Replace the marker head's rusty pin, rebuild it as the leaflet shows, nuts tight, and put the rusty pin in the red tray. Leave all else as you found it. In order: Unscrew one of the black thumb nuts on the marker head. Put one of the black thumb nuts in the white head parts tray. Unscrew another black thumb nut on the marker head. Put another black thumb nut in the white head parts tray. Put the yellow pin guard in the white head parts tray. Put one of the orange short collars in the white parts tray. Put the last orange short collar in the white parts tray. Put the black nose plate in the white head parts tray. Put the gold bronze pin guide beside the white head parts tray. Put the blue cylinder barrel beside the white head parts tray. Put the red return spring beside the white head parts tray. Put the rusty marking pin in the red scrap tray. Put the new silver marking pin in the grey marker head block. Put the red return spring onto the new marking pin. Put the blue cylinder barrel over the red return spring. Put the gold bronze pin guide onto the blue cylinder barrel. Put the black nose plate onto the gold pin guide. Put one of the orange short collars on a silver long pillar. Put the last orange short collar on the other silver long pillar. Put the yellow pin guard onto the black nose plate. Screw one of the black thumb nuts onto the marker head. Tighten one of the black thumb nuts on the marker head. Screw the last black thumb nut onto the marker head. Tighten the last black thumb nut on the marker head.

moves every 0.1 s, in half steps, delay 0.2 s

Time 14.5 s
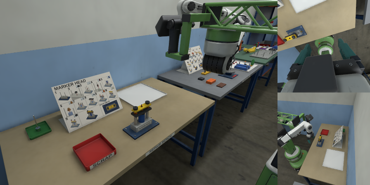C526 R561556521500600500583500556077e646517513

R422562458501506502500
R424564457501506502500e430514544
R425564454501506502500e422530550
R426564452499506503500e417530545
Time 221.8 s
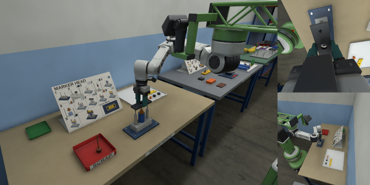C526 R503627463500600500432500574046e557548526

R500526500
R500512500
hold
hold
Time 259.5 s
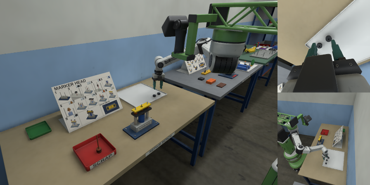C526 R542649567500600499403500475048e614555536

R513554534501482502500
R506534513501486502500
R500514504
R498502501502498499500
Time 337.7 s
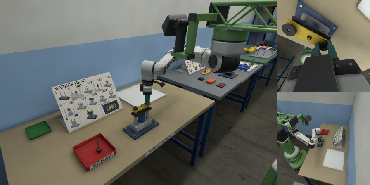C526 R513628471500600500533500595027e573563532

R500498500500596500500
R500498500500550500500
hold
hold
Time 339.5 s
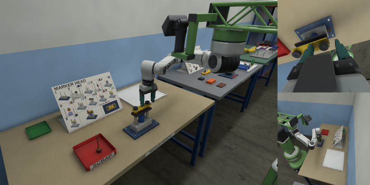C526 R513627471500600500584500555070e574566532

R506416495
R514408492
R522412490
R520430491
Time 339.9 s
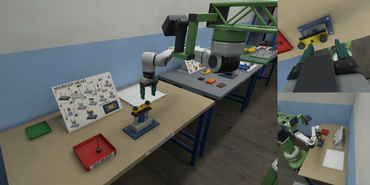C526 R515609470500600500584500555070e573556533

R513454494
R505478496
hold
hold
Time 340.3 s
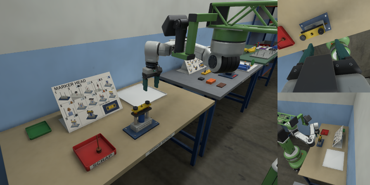C526 R517601469500600500584500555070e574549533

hold
hold
hold
hold
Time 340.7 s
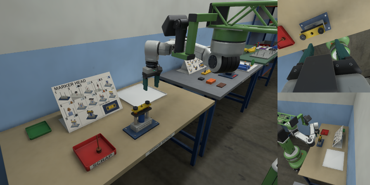C526 R517601469500600500584500555070e574549533

hold
hold
hold
hold
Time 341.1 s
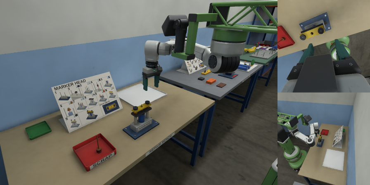C526 R517601469500600500584500555070e574549533

done
